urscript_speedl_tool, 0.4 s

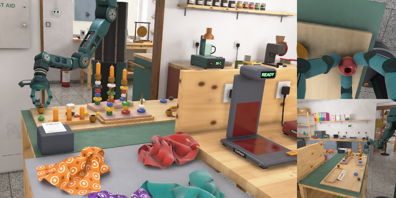R -530 493 1599, 0 100 0, -7 0 100, 24, tips 0 -19 152, 18 10 152, -18 11 152. Base. Camera 525, 2 26 97, 100 -6 0

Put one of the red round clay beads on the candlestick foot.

speedl(in_tool([-0.142, -0.045, -0.107, 0.01, 0.01, -0.47]), a=5)
rq_move(239)
set_thumb([0.000, 0.000, 0.000])
set_index([0.000, 0.000, 0.000])
set_middle([0.000, 0.000, 0.000])
set_base([0.000, 0.000, 0.000])
